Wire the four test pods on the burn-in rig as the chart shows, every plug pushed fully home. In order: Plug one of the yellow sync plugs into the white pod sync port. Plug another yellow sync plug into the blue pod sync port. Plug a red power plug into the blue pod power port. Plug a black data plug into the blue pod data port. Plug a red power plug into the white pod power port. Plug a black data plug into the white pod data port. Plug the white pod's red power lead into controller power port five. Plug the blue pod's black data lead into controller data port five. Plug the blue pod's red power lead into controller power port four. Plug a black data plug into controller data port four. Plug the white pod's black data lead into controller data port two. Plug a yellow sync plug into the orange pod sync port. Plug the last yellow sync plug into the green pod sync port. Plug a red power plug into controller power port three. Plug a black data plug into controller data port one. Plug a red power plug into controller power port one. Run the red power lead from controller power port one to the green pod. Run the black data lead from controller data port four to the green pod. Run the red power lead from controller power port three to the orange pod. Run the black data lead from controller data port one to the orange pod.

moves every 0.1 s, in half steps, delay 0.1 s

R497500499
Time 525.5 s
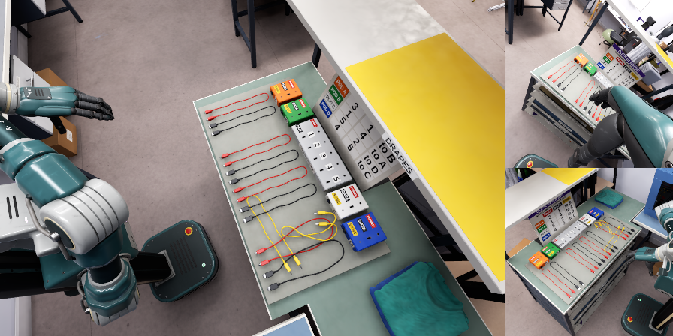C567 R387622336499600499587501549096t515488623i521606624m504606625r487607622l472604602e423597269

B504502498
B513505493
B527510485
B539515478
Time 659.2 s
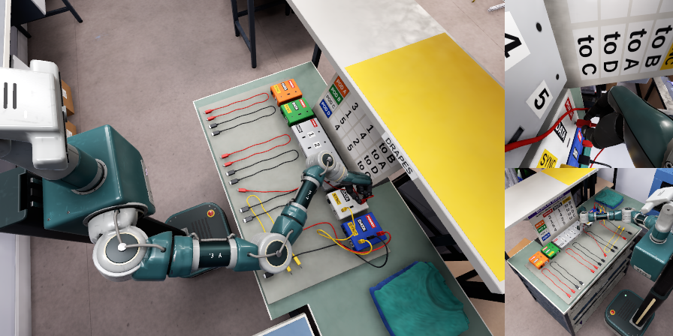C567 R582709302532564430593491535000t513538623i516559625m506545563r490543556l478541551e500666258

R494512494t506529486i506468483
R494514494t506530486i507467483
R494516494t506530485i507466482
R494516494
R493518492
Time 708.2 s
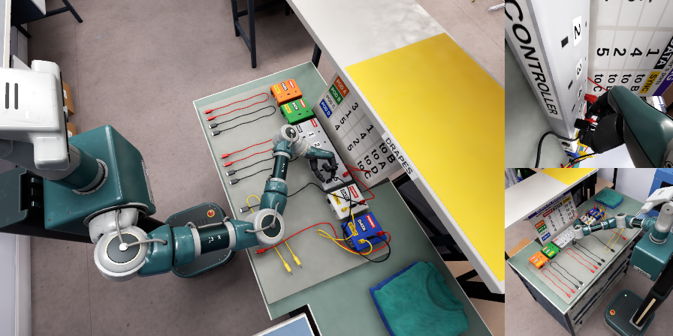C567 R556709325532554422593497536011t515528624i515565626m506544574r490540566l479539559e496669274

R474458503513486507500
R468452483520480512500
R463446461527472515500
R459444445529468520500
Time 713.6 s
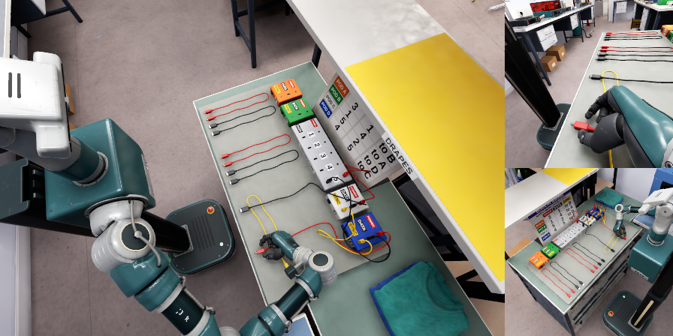C567 R496720262436574481471500596011t515528624i515565626m506544574r490540566l479539559e474663203

R496508500
R496506500
Rt499504500i500495500
hold
Ri500494500
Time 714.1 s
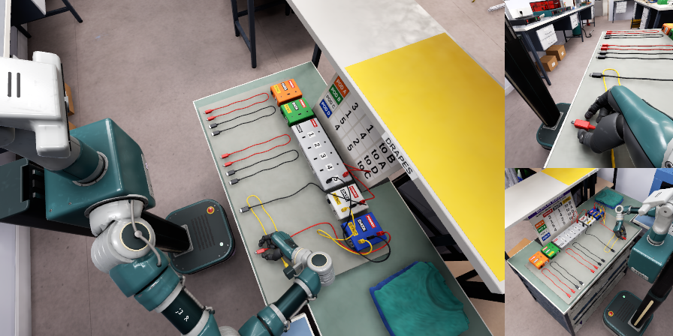C567 R496722262436574481472500596011t516528624i516565626m506544574r490540566l479539559e474663203

Rt499505500i500492499
Rt499505500i500492499
Rt499505500i501491499
Rt499506500i501490499
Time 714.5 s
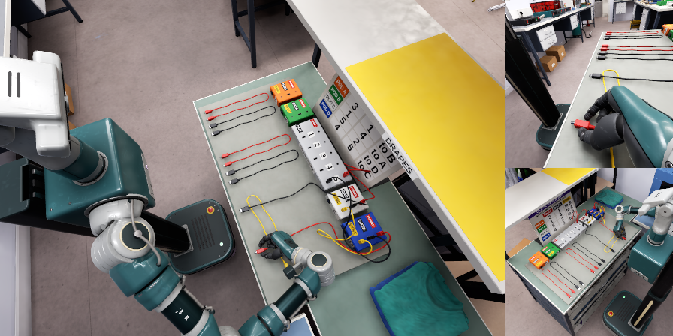C567 R496721262436574482472499596007t516531625i516562627m506544574r490540566l479539559e474664203

Rt499506500i501489499
Rt499507499i501488497
Rt499506498i501489497
Rt499512496i502483495m501500498r500500498l500500498
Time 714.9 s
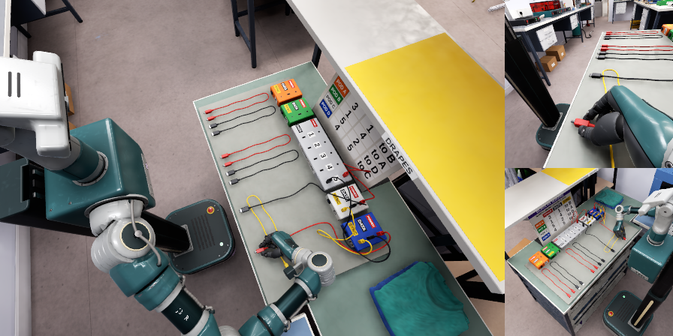C567 R496721262436574482472499596001t517535625i516558627m506544574r490540566l479539559e474664203

Rt500518493i504478492m501500497r500500497
R494506497t500520493i504478492m500500497r500500497l501500497
Rm500500497r500500497
Rm500500497r500500497l501500498
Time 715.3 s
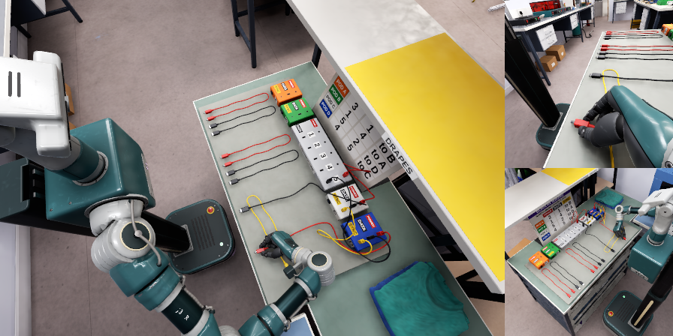C567 R496721262436574481472499596001t517535625i516557627m506544572r490540563l479540557e474664203

Rm500500497r500500497l500500498
hold
R494502497m500500497r500501497l500500498
R494496497
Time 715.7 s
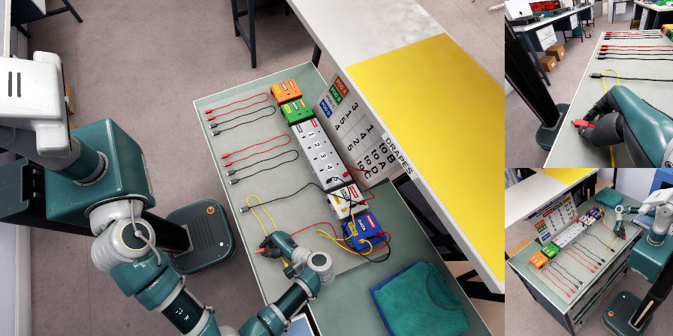C567 R496721262436574482472499596001t516535625i516557627m506544568r490540560l479540554e474664203

R496482502498502496500m500500497r500501498l500501498
R502464508500508491500t500518494i503480493m500500497r500501498l500501498
R510446518502516483500t500513496i502485495
R517436527504524475500t500511497i502487496m500501499r500501499l500501499
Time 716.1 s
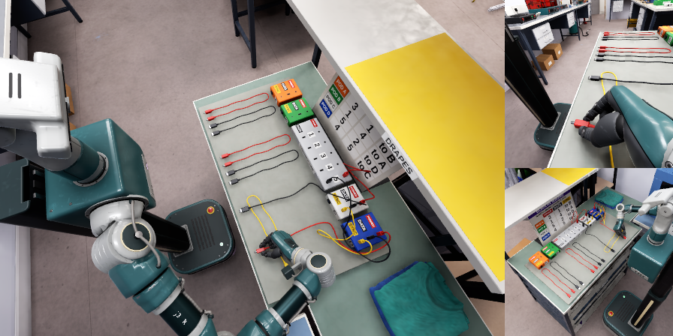C567 R496717263438577484475501597001t516535625i516557627m506544564r490541557l478541552e473661201

R524432535506528469500l500501500
R527432542504532466500
R535438552500536463500m500500501
R542448559500536462500t501514496i503485495
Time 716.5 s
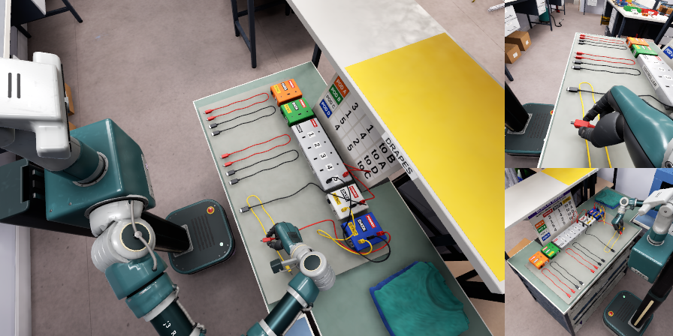C567 R503704271455589497496502600002t515534625i516557627m506545563r490542556l478542551e470653194

R548456567497536461500t501515495i503483494m500500499
R554464573493536463500t501517495i503482494m500500499r499501500e522498515
R557468579492536464500t501519494i503481493
R557470580491536462500t501520493i503479492r500501499l500500499
